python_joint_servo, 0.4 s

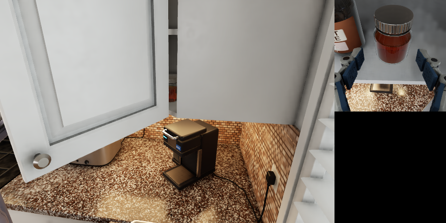R joints 4 1 55 20 21 159, 562 -8 526, 94 6 -34, 7 -100 0, 83. Camera 173 -618 731, 54 76 -37, 82 -58 -1
arm.servo_j([0.066, 0.017, 0.958, 0.347, 0.374, 2.770])
arm.gripper.move(0.083)

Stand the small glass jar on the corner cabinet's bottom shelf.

arm.servo_j([0.068, -0.203, 0.900, 0.410, 0.382, 2.703])
